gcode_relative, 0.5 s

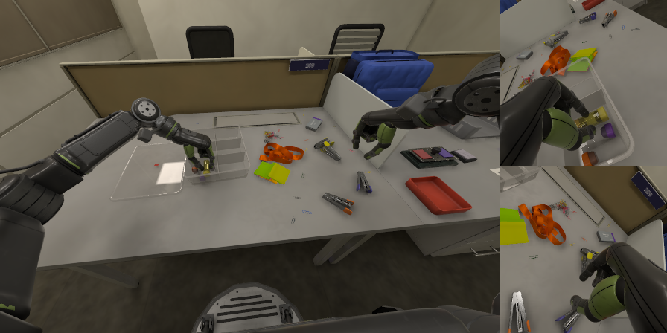R 403 -332 161, 0 0 -100, 99 17 0, 14, tips 15 27 124, 15 67 125, 6 44 74, -10 40 66, -21 39 60. L 500 99 44, -20 -14 -97, -10 99 -12, 6, tips 16 -33 125, 15 -61 125, 7 -45 62, -10 -42 56, -22 -41 51. Base. Head -6 46. Camera 102 -9 441, 69 -7 -72, -10 -100 0

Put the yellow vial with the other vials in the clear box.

T1 G91 G1 X0.0 Y0.0 Z0.0 A0.0 B0.0 C0.0 S13.2
T2 G91 G1 X0.0 Y0.0 Z0.0 A0.0 B0.0 C0.0 S9.3
T2 M100 (thumb) -1.3 15.3 3.3
T2 M100 (index) -2.0 -15.1 3.9
